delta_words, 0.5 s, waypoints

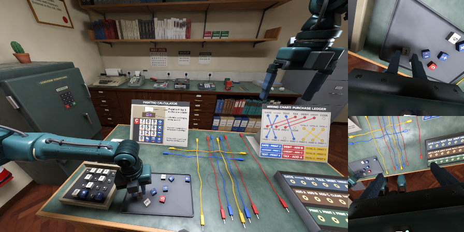R 325 120 321, 0 100 0, 100 0 -7, 110. L -134 471 235, 0 100 0, 98 0 18, 27. Base. Camera 1318, 0 51 86, 100 0 0

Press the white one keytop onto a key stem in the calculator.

R right 0 L down 8 tipaway 0 B500500500
